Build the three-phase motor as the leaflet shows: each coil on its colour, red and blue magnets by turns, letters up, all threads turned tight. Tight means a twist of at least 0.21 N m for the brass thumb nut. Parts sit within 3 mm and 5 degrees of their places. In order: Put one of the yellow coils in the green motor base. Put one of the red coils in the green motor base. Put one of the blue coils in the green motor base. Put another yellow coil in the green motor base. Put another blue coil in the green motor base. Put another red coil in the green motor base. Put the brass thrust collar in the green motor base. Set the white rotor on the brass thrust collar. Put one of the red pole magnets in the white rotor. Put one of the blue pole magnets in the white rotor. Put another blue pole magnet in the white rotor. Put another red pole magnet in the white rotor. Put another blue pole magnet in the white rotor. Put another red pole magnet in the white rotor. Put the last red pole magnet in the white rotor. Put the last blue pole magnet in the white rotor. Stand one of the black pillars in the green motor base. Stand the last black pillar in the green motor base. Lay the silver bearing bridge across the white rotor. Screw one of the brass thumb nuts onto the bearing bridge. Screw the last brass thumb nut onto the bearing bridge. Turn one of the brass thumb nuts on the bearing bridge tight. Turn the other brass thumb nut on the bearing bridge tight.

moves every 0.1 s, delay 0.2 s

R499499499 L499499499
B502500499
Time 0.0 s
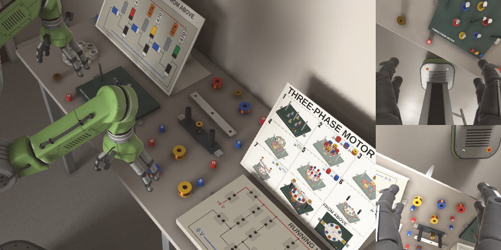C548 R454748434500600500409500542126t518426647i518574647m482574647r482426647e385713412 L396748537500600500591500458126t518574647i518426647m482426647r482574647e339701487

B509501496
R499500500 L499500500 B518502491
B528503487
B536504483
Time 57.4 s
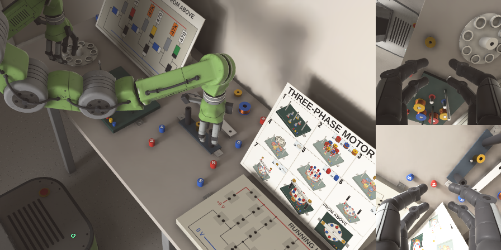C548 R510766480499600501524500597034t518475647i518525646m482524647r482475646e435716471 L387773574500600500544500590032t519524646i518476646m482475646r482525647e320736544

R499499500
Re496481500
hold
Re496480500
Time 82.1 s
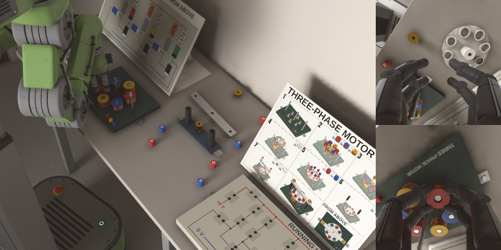C548 R420789553505600500487501599017t519483645i518516645m482516645r482484646e410737477 L391773587500600500519500598032t519524646i518476646m482475646r482525647e335737541

Ri502480491m502483493r502520491
Ri502480491m502483493r502520491
Rt499506498i501490496m501491497r501510496 Lt500501500i500499500m500499500r500501500
Rt500501500i500499500m500499500r500501500
Rt500499500i500501500m500501500r500499500
R500500499t500499500i500501500m500501500r500499500
Rt500498500i500502500m500502500r500499500
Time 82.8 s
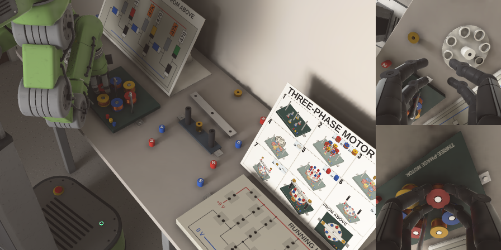C548 R420790553505600500487501599017t519483645i518516645m482516645r482483646e410737477 L391773587500600500519500598033t519525646i518476646m482475646r482525647e335737541

Rt500497500i500502500m500502500r500498500
Rt500496500i500503500m500503500r500497500
Ri500503499m500503499r500497499
Rt500500499i500502500r500498500
Rt500501500m500502500
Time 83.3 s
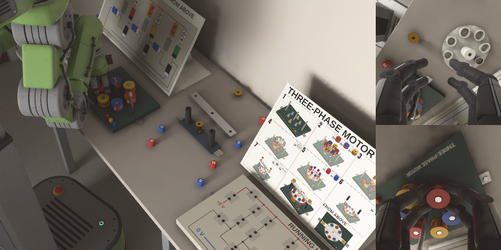C548 R420790553505600500487501599026t519478646i518520646m482520646r482479646e410737477 L391773587500600500519500598034t519525646i518475646m482475646r482525647e335737541

Rt500501500m500502500 L501500503500499500500
Ri500499500 L502502511500496500500
Rm500501500 L505510525500491500500e513501513
Rm500499501 L509524542500485500500
R500497500 L511528545500485500500
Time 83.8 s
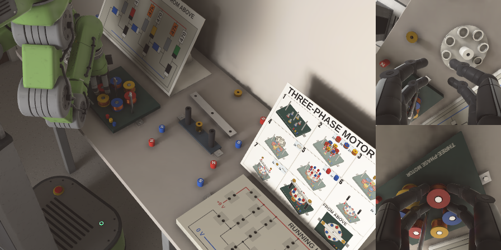C548 R420790553505600500487501599027t519479646i518522646m482522645r482478646e410737477 L391773589500600500517500599034t519525646i518475646m482474646r482525647e336737542

R500492500501500501500m500499500 L509522535501488500500
R499480499 L504512519502493500500
R499464498 L500504506
R500456498500501499500t500499500i500502500m500502500r500499500 L499500499
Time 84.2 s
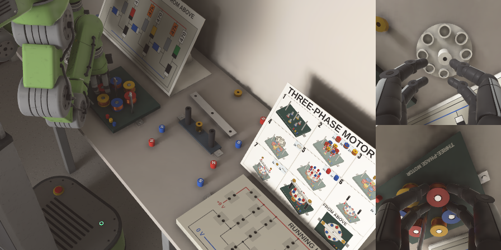C548 R420789553505600501487500599027t519479646i518521646m482522646r482478646e410737476 L395783605499600499498501600034t519525646i518475646m482474646r482525647e345740552

R503458498t500498501m500502501
R512469498500504499500t500497501i500503501m500503501r500498501
R525483496499510498500
R541493492499516497500r500499500
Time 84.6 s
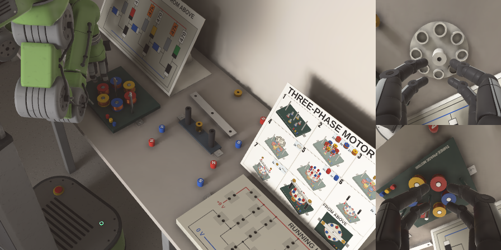C548 R420775553505600502488499599028t519478646i518522646m482522645r482477646e410731478 L395784607500600500496500600034t519525646i518475646m482474646r482525647e345741552

R558498487499522496500
R568500481499527494500e503497505
R573501475498530493500
R573500471498530493500
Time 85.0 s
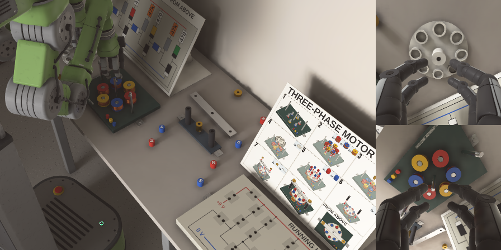C548 R437768550509600500509500600032t519476647i518524647m482524646r482476646e411729479 L395784607500600500496500600034t519525646i518475646m482474646r482525647e345741552

R572501466497530493500
R570501462496530493500
R567500457496530494500
R562500454496529495500
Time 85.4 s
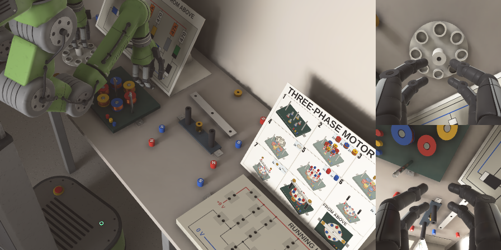C548 R463769540514599493545500589032t519476647i518524647m482524646r482476646e414729483 L395784607500600501496499600034t519525646i518475646m482474646r482525647e345740552

R557500452495528495500
R548503456495524496500e524498506
R535509466497518497500e519500503
R521520478498511497500
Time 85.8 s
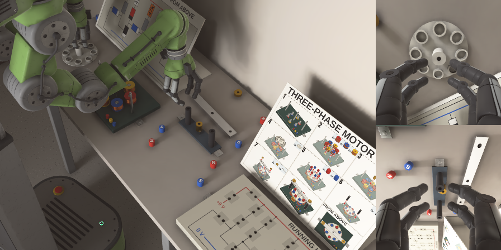C548 R491769522514597481578501563032t519476647i518524647m482524646r482476646e424729488 L396784607500600501496499600034t519525646i518475646m482474646r482525647e345740552

R509531489499505498500
R502531496499502499500
R499523500
R499512501 L499500500
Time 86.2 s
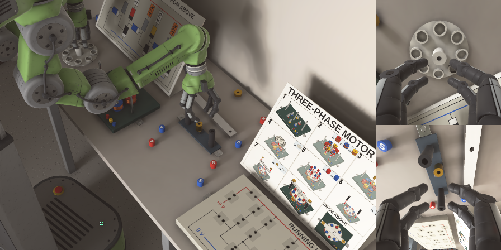C548 R504775509512596474590501543032t519476647i518524647m482524646r482476646e430731489 L396784607500600501496499600034t519525646i518475646m482474646r482525647e345740552

R499505500
hold
hold
hold
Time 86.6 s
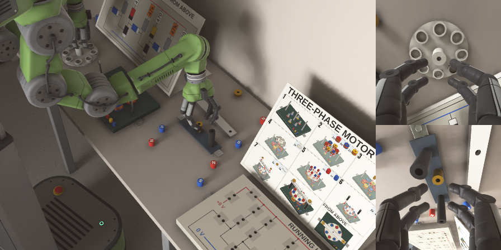C548 R504784509512596473591501542032t519476647i518524647m482524646r482476646e430734488 L396784607500600501496499600034t519525646i518475646m482474646r482525647e345740552

hold
R499499500
L500499500
hold
R499499500
hold
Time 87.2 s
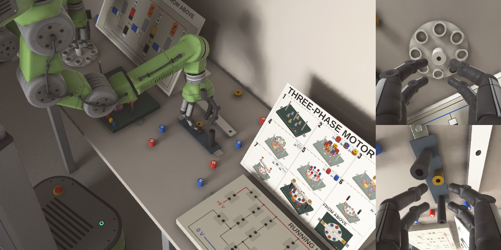C548 R504784509512596474590501543032t519476647i518524647m482524646r482476646e429734488 L396784607500600501496499600034t519525646i518475646m482474646r482525647e345740552

hold
R499503500500500499500t499502500i500498500m500498500r500502500
R499507500t499504499i500494498m500494499r500506499
R499510500t500501500i500499500m500499500r500501500
R499511500
R499510500i500502501
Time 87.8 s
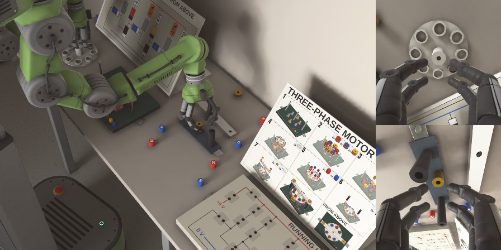C548 R504785509512596473590500543029t518478646i518522646m482522646r482478646e429735488 L396784607500600501496499600034t519525646i518475646m482474646r482525647e345740552

R499507500
R500503499
hold
hold
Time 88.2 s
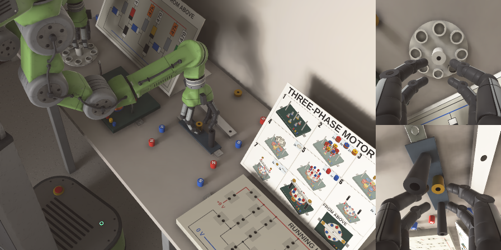C548 R504789509512596473590500543029t519477646i518522647m482522646r482478646e429736488 L396784607500600501496499600034t519525646i518475646m482474646r482525647e345740552

hold
Rt500505500i500495500m500496500r500504500
hold
Rt500505500i500495500m500496500r500504500
Rt500505500i500495500m500496500r500504500
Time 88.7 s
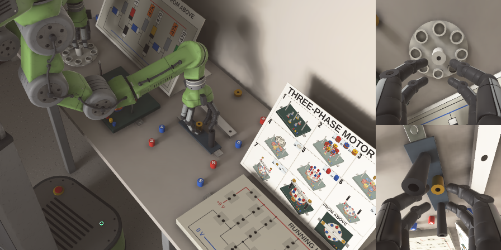C548 R504790509513596473590500543025t519480646i518521647m482521646r482479646e429736488 L396784607500600501496499600034t519525646i518475646m482474646r482525647e345740552

Rt500502500m500496500r500504500
Rt500499500i500499500m500496501r500504501
Rt500504499i500494498m500497499r500503499
Rt500510497i500486495m500490496r500510496
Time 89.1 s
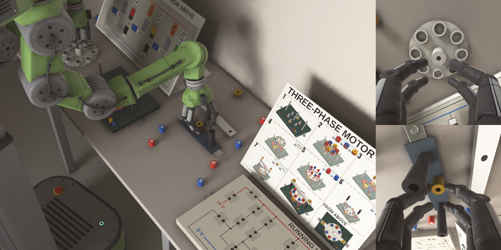C548 R504790509513596473590500543019t519483647i518518647m482516646r482484646e429736488 L396784607500600501496499600034t519525646i518475646m482474646r482525647e345740552

Rt500515494i500480491m500484492r500516492
Rt500515494i500480491m500485493r500514493
R499497500t500516494i500479491r500510496
R499493500t500515494m500492497r500508497
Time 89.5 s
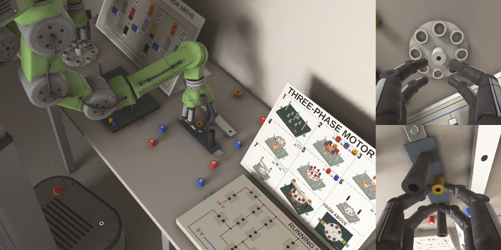C548 R504790509513596473590500543016t519484647i518516647m482508643r482492643e429736488 L396784607500600501496499600034t519525646i518475646m482474646r482525647e345740552

R499482500500499500500
R499468501t500514494i500481492m500493497r500507497
R496457507500495500500t500513495i500482493m500495498r500505498
R492451516500490500500t500512496i500483494m500496499r500504499
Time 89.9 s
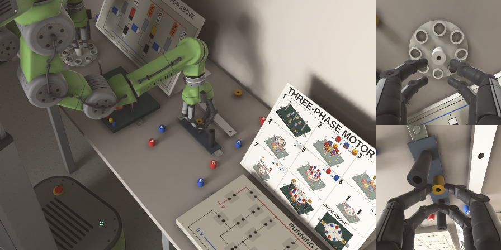C548 R504785509513596474590500543015t519485647i518516646m482506643r482494642e429736488 L396784607500600501496499600034t519525646i518475646m482474646r482525647e345740552

R486452530500481500500t500511496i500484495m500497499r500503499
R478459544500472500500i500485495m500497499r500503499
R468471552499465500500t500509496i500487495m500499499r500501499
R459485555499461500500t500508497i500489496m500501500r500499500e482494502
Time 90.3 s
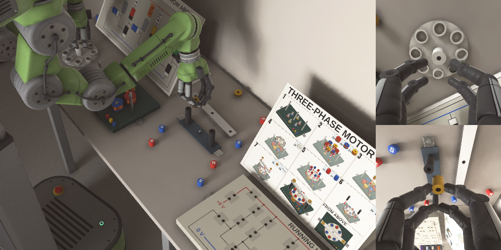C548 R500766518519596477580499560016t519485647i518516647m482506643r482494643e428729490 L396784607500600501496499600034t519525646i518475646m482474646r482525647e345740552

R450495552500458501500t500506498i500490497m500502501r500497501e478499496
R443498546500457501500i500491497m500502501e477502490
R437500536500457500500i500490497r500499501e476504482
R432500525501457501500t500507497e477504474
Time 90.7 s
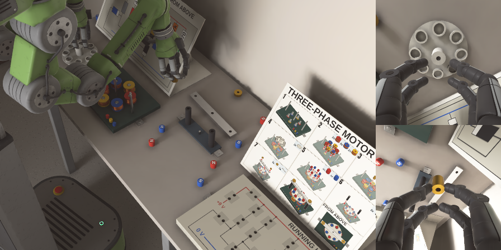C548 R483760541528595490534500594017t519484647i518516647m482508644r482492644e421726490 L396784607500600500496500600034t519525646i518475646m482474646r482525647e345740552

R429500515501458501500e479503468
R430500506500459501500i500491497m500501500r500499500e484501464
R437501499500463501500
R449501496500471501500i500489496m500499500r500500499
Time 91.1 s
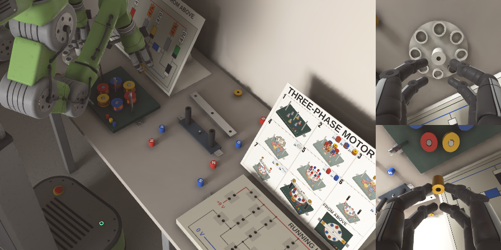C548 R455760551530595508475500597017t519484647i518517647m482509644r482491644e411728480 L396784607500600500496500600034t519525646i518475646m482474646r482525647e345740552

R465500495500480501500t500508497i500488495m500498499r500503499
R480500496500488501500t500509497i500486495m500496499r500504499
R491501498500494501500t500510496m500496498
Rm500497499
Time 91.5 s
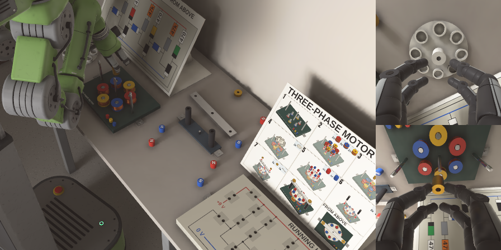C548 R436760550525595518441500581016t519484647i518516647m482508644r482492643e409728468 L396784607500600500496500600034t519525646i518475646m482474646r482525647e345740552

Rt500509496i500487495m500499499
R499499499500500501500t500508497i500488496r500500499
Rm500501500
Rm500499500
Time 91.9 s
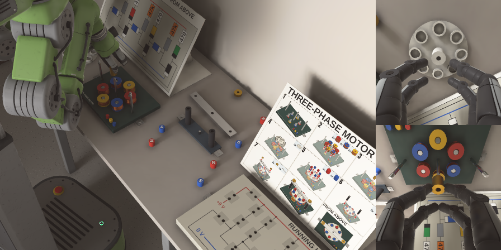C548 R435761550524595519438500579016t519484647i518516647m482507643r482493644e409728467 L396784607500600500496500600034t519525646i518475646m482474646r482525647e345740552

Rt500510497i500486495m500498500r500502500
R499501499t500511496i500484494m500496499r500504499 L499500499
R500507500 L499504499499500499500
R500513500t500509496i500486495m500498499r500502499 L499509499
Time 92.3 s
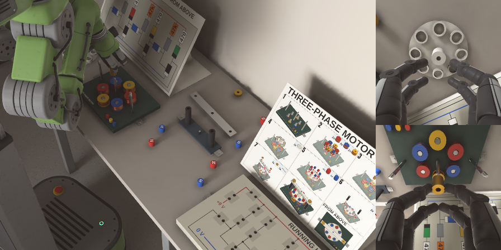C548 R435761550523595519438500579016t519484647i518516647m482507643r482493643e409728467 L396784607500600501496499600034t519525646i518475646m482474646r482525647e345740552

R500512500t500508497i500488496m500501500r500499500 L499512500
R499507499501500500500t500507498i500490497m500502501r500498501 L499514499
R499504499m500502501r500498501 L499511499
R499505499 L499508499
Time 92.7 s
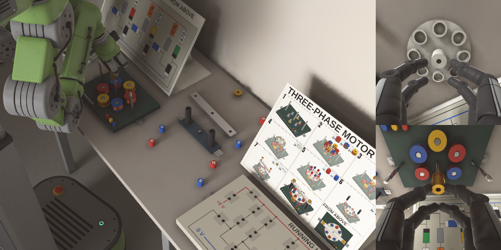C548 R435765550523595519438500579016t519484647i518516647m482507643r482493643e408729467 L396788607500600499496501600034t519525646i518475646m482474646r482525647e345741552

R499511499t500506498i500491497m500502501r500498501
R499518499t500505498i500493497m500503501r500497501
R500522499t500504498i500494498m500504501r500496501
R500523499i500495498m500504501r500496501
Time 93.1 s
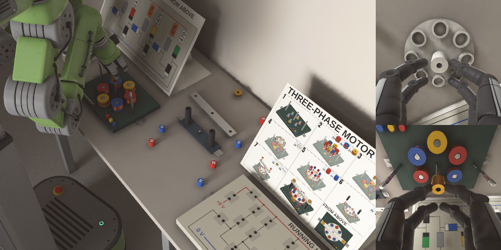C548 R435768550523595519438499579017t519484647i518517647m482509644r482491644e408731465 L395791607500600499496501600034t519525646i518475646m482474646r482525647e344742551

R500523499i500494498m500502500r500498500
R499523499t500508497i500489496m500496498r500504498
R499523499t500511496i500484494m500490496r500510496
R499521499t500514495i500480492m500488495r500512495
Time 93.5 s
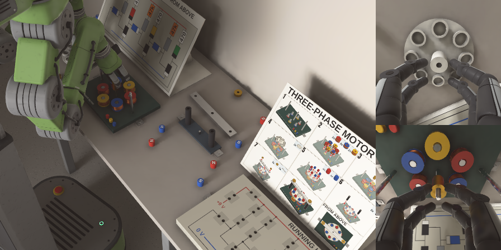C548 R435779550523595519438499579017t519484647i518517647m482513645r482487645e408734464 L396791607500600500496500600034t519525646i518475646m482474646r482525647e344742551

R499515499t500514494
R500508499t500512495i500482493m500495498r500505498
Rt500510496i500485494m500498499r500502499
Rt500509497i500486495m500499500r500501500
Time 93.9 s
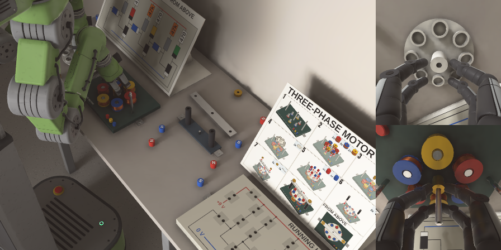C548 R435787550523595519439499579015t519485647i518516647m482506643r482494643e408736463 L395791607500600500496500600034t519525646i518475646m482474646r482525647e344742551

Rt500508497i500488495m500500501r500500501
Ri500488496m500500501r500499501
R499500499t500506498i500491497 Lt500498500i500502500m500502500r500497500
Rt500502499i500497499m500500499r500500499 Lt500495500i500504500m500504500r500495500
Rt500499500i500501500 Lm500504500r500495500
Rt500499500i500501500m500501500r500499500 Lt500495500i500504500m500504500r500495500
Rt500498500i500502500m500502500r500498500 Lt500501500i500504500m500504500r500495500
